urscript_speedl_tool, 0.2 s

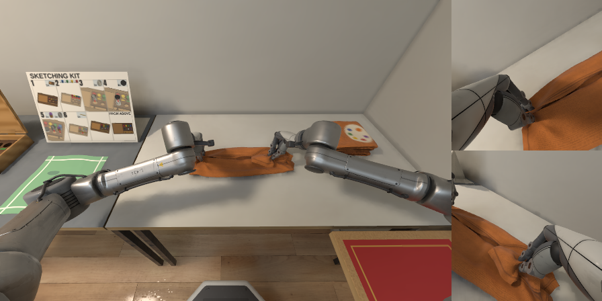R 190 518 472, -26 97 -1, -19 -5 98, 1, tips 17 40 135, 26 55 136, 6 58 136, -11 52 130. L -100 520 467, 11 99 1, 5 0 -100, 1, tips 16 -38 135, 25 -54 136, 7 -56 135, -11 -52 131. Base. Head 0 46. Camera 559, 0 72 69, 100 0 0

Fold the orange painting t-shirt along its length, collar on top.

speedl(in_tool([0.023, -0.001, -0.061, 0.00, 0.00, 0.00]), a=5) # right
rq_move(255) # right
set_thumb([0.000, 0.000, 0.000]) # right
set_index([0.000, 0.000, 0.000]) # right
set_middle([0.000, 0.000, 0.000]) # right
set_ring([0.000, 0.000, 0.000]) # right
speedl(in_tool([0.015, 0.004, -0.062, 0.00, 0.00, 0.00]), a=5) # left
rq_move(255) # left
set_thumb([0.000, 0.000, 0.000]) # left
set_index([0.000, 0.000, 0.000]) # left
set_middle([0.000, 0.000, 0.000]) # left
set_ring([0.000, 0.000, 0.000]) # left
set_base([0.000, 0.000, 0.00])
set_head([0.00, 0.00])
